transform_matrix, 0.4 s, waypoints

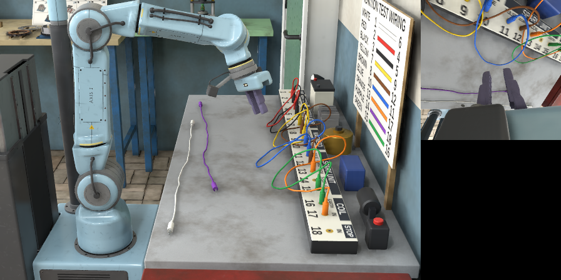R 464 21 138, 36 -15 -92, 50 -80 33, 21. Base. Camera 412 -1302 597, -5 92 -38, 100 4 -1
matrix: 0.788 0.499 0.361 0.464 0.577 -0.802 -0.152 0.021 0.214 0.328 -0.920 0.138; gripper: 0.021
base: 0.000 0.000 0.000

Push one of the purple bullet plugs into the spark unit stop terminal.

matrix: 0.620 0.754 0.219 0.424 0.775 -0.543 -0.324 -0.020 -0.126 0.370 -0.920 0.124
